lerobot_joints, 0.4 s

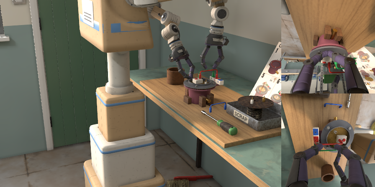R joints 97 4 -115 74 -71 21 -20, 398 -120 180, -14 0 -99, -99 0 14, 30, tips 0 -22 145, 0 25 146. L joints 66 11 -97 99 -43 -29 -4, 327 -62 122, 17 -55 -82, 96 29 1, 0, tips 0 6 144, 0 -4 145. Torso joints 632. Base. Camera -442 -1405 591, 34 88 -34, 93 -37 -1
{"right_j1.pos": 96.9, "right_j2.pos": 3.6, "right_j3.pos": -115.0, "right_j4.pos": 73.5, "right_j5.pos": -70.8, "right_j6.pos": 20.7, "right_j7.pos": -19.8, "right_grip.pos": 24, "right_thumb_x.pos": 0.0, "right_thumb_y.pos": -22.1, "right_thumb_z.pos": 144.9, "right_index_x.pos": 0.0, "right_index_y.pos": 24.8, "right_index_z.pos": 146.5, "left_j1.pos": 66.1, "left_j2.pos": 10.6, "left_j3.pos": -97.4, "left_j4.pos": 98.7, "left_j5.pos": -42.6, "left_j6.pos": -29.0, "left_j7.pos": -4.2, "left_grip.pos": 0, "left_thumb_x.pos": 0.0, "left_thumb_y.pos": 5.7, "left_thumb_z.pos": 144.1, "left_index_x.pos": 0.0, "left_index_y.pos": -4.1, "left_index_z.pos": 145.0, "t1.pos": 631.5, "forward.pos": 0.0, "left.pos": 0.0, "turn_left.pos": 0.0}

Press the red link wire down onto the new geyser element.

{"right_j1.pos": 97.3, "right_j2.pos": 11.6, "right_j3.pos": -114.1, "right_j4.pos": 84.1, "right_j5.pos": -70.4, "right_j6.pos": 15.7, "right_j7.pos": -18.0, "right_grip.pos": 86, "right_thumb_x.pos": 0.0, "right_thumb_y.pos": -74.4, "right_thumb_z.pos": 141.6, "right_index_x.pos": 0.0, "right_index_y.pos": 55.6, "right_index_z.pos": 146.6, "left_j1.pos": 65.6, "left_j2.pos": 10.0, "left_j3.pos": -97.7, "left_j4.pos": 97.2, "left_j5.pos": -42.1, "left_j6.pos": -28.6, "left_j7.pos": -4.9, "left_grip.pos": 0, "left_thumb_x.pos": 0.0, "left_thumb_y.pos": -15.7, "left_thumb_z.pos": 131.2, "left_index_x.pos": 0.0, "left_index_y.pos": 29.6, "left_index_z.pos": 122.3, "t1.pos": 630.8, "forward.pos": 0.0, "left.pos": 0.0, "turn_left.pos": 0.0}
